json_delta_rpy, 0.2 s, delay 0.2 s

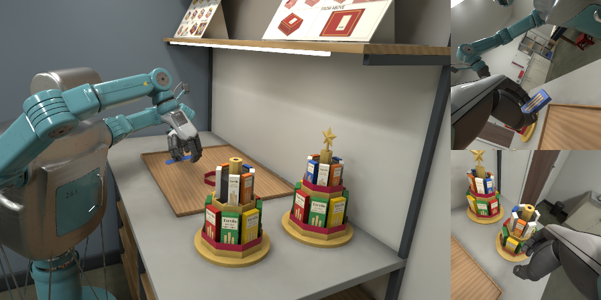R 573 31 249, -2 38 -92, 81 -54 -24, 33, tips 15 23 125, 21 71 125, 5 70 125. L 437 217 150, 38 -37 -85, -3 91 -41, 23, tips 15 -29 124, 21 -67 125, 5 -67 125. Base. Camera 964 -795 568, -31 90 -32, 94 33 3

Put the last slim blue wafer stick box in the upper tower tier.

{"right": {"position": {"x": -12.2, "y": -0.4, "z": -2.0}, "rotation": {"roll": 0.4, "pitch": 4.9, "yaw": -0.4}, "grip": 0.35}, "left": {"position": {"x": 1.9, "y": -20.3, "z": 3.7}, "rotation": {"roll": 2.6, "pitch": -3.9, "yaw": -6.8}, "grip": 0.09}}
